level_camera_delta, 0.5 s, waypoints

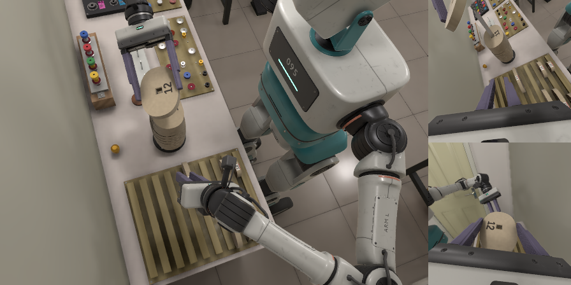R -79 683 430, 28 35 -89, -94 30 -17, 94. L -5 806 246, -37 79 50, 93 35 14, 25. Base. Camera 1057, 8 92 40, 100 -8 0

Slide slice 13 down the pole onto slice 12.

R505506548497483533496 L528615495503481465500 B500500500
